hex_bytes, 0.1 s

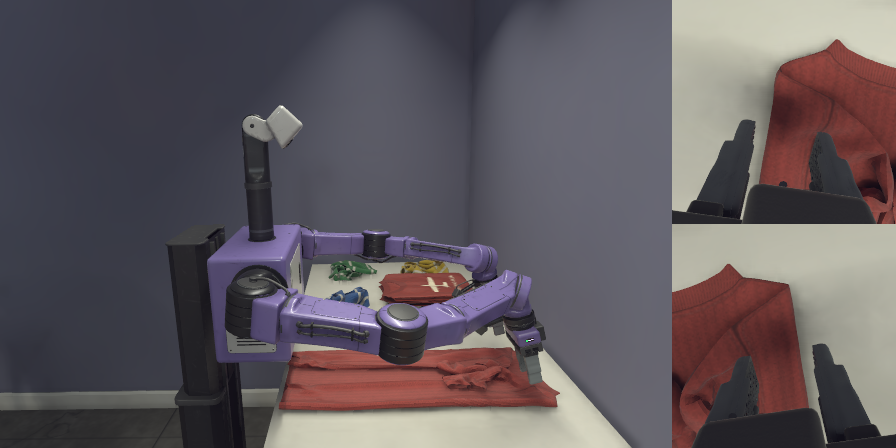R 435 567 935, 24 97 -1, -2 0 -100, 43. L 440 567 1178, 24 97 -1, -3 0 -100, 43. Base. Camera 1456, -1 21 98, 100 3 0

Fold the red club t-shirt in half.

81F80686781280580493881C7FA8627F37FD7FD92F800800800
